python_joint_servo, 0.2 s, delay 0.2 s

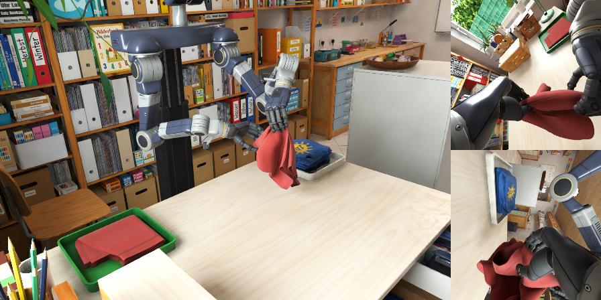R joints 5 -4 -18 110 53 -55 -120, 474 14 217, 83 27 -49, -23 96 15, 38, tips 15 20 124, 21 73 125, 4 72 125, -13 73 122, -28 77 109. L joints 5 55 -27 80 50 -95 -45, 569 9 311, 17 3 -99, -18 98 0, 0, tips 15 -40 125, 23 -54 127, 2 -51 125, -13 -47 121, -27 -49 109. Torso joints 632. Base. Camera 1309 -902 717, -69 62 -38, 68 73 -5
right.servo_j([0.095, -0.068, -0.322, 1.926, 0.926, -0.957, -2.090])
right.gripper.move(0.038)
right.move_thumb(0.015, 0.020, 0.124)
right.move_index(0.021, 0.073, 0.125)
right.move_middle(0.004, 0.072, 0.125)
right.move_ring(-0.013, 0.073, 0.122)
right.move_little(-0.028, 0.077, 0.109)
left.servo_j([0.084, 0.958, -0.475, 1.404, 0.870, -1.656, -0.781])
left.gripper.move(0.000)
left.move_thumb(0.015, -0.040, 0.125)
left.move_index(0.023, -0.054, 0.127)
left.move_middle(0.002, -0.051, 0.125)
left.move_ring(-0.013, -0.047, 0.121)
left.move_little(-0.027, -0.049, 0.109)
torso.move(0.632)
base.move(0.000, 0.000, 0.000)

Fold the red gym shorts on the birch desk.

right.gripper.move(0.025)
right.move_thumb(0.015, 0.026, 0.124)
right.move_index(0.021, 0.067, 0.125)
right.move_middle(0.004, 0.064, 0.125)
right.move_ring(-0.013, 0.063, 0.122)
right.move_little(-0.028, 0.070, 0.109)
left.servo_j([0.084, 0.959, -0.475, 1.404, 0.871, -1.657, -0.782])
left.move_thumb(0.019, -0.073, 0.107)
left.move_index(0.019, -0.031, 0.116)
left.move_middle(0.004, -0.042, 0.120)
left.move_ring(-0.013, -0.046, 0.121)
